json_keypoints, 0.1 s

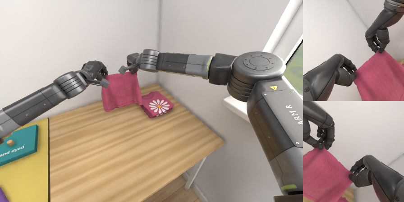R 724 -35 290, 48 8 -88, 82 32 47, 0, tips 18 42 123, 21 57 126, 4 56 125, -13 50 121, -27 52 109. L 697 102 290, 62 -19 -76, -74 20 -64, 0, tips 15 -44 122, 21 -58 125, 4 -54 124, -12 -51 121, -27 -53 109. Base. Camera 102 -15 608, 75 -15 -64, -18 -98 1
{"right": {"points": [666.6, -44.3, 395.4, 715.7, -38.5, 285.6, 732.1, -32.0, 295.1], "thumb": [18.0, 41.7, 122.9], "index": [21.4, 57.2, 125.9], "middle": [3.7, 56.0, 125.3], "ring": [-12.7, 49.9, 121.3], "little": [-27.3, 52.0, 109.4]}, "left": {"points": [623.1, 125.1, 381.4, 689.7, 104.4, 283.2, 704.5, 100.5, 296.1], "thumb": [15.1, -43.9, 121.8], "index": [21.5, -57.6, 125.4], "middle": [4.1, -54.2, 124.4], "ring": [-12.4, -51.2, 121.3], "little": [-27.3, -53.2, 109.4]}, "base": [0.0, 0.0, 0.000]}

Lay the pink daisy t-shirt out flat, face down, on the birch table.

{"right": {"points": [663.4, -34.9, 392.9, 712.8, -27.8, 283.3, 729.2, -21.6, 292.9], "thumb": [17.9, 62.8, 113.0], "index": [20.0, 42.6, 120.3], "middle": [4.2, 49.0, 122.1], "ring": [-12.7, 49.8, 121.3], "little": [-27.2, 52.0, 109.4]}, "left": {"points": [621.6, 139.0, 380.4, 686.5, 115.3, 281.9, 701.5, 111.6, 294.7], "thumb": [17.5, -61.6, 113.4], "index": [20.2, -43.1, 119.5], "middle": [4.5, -49.5, 122.1], "ring": [-12.4, -52.0, 121.3], "little": [-27.0, -54.0, 109.4]}}
